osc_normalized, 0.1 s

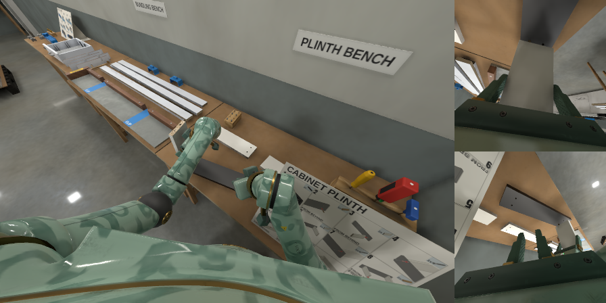R 342 -7 214, 50 27 -82, -50 86 -2, 22. L 500 267 146, 16 63 -76, -97 25 0, 90. Base. Head 9 53. Camera 104 12 671, 60 10 -79, 16 -99 0

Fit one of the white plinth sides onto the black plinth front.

[0.000, 0.000, 0.000, 0.000, 0.000, 0.000, 0.60, 0.001, 0.000, -0.018, 0.000, 0.000, 0.000, -0.44, 0.000, 0.000, 0.000, 0.000, 0.000]
